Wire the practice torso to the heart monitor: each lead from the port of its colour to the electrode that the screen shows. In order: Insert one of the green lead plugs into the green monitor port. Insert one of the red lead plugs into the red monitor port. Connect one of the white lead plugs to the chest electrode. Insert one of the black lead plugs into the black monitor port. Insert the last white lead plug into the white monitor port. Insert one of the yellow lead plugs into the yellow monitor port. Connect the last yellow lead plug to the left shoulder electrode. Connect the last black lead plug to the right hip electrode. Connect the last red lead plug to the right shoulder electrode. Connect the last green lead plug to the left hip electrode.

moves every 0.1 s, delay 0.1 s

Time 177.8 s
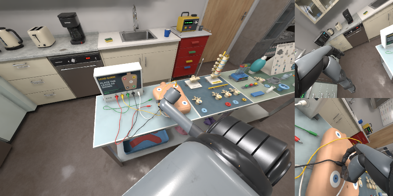C547 R544645377532594509502490599000t516534609i525555611m506545564r486543557e579616275 L371516283500600500558500419096t517513622i529394623m506393625r482393621e383524191 E464547

R498502499503497481500e503496511
R498502499504498482500
R498503499504498482500
R498503499504498481500i499492495m500500499
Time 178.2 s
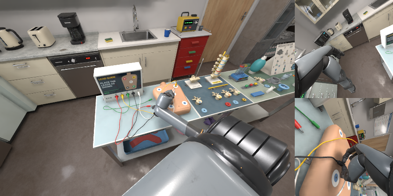C547 R544645377559579516494484599000t516534609i525556611m506545564r486543557e579615280 L371516283500600500558500419096t517513622i529394623m506393625r482393621e383524191 E464547

R499503500503498486500i499493496
R500501500501499494500
hold
hold
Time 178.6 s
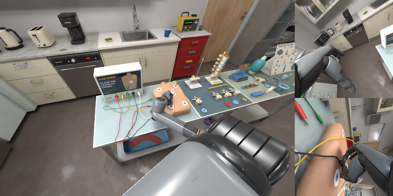C548 R544645377568570519490482598000t515534609i525555611m506545563r486543557e579614282 L371516283500600500558500419096t517513622i529394623m506393625r482393621e383524191 E464547

Rm500500501
hold
R500501500
hold
R501501500
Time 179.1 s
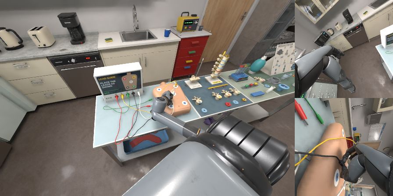C547 R544645377568571519490483598000t515534609i525555611m506545564r486543557e579615282 L371516283500600500558500419096t517513622i529394623m506393625r482393621e383524191 E464547

hold
R500501500
hold
Rt502506497i499494496
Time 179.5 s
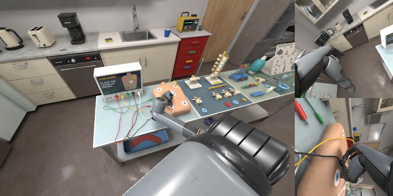C547 R544646377568571519490483598000t515534609i525555611m506545564r486543557e579614282 L371516283500600500558500419096t517513622i529394623m506393625r482393621e383524191 E464547

Rt502503498i500498497m500500503r500499503
Rt502498499i500504498m500500506r500498506
Rt502495500i501508499m500501507r500499507
Rt501495500i501508500m500500506r500500506
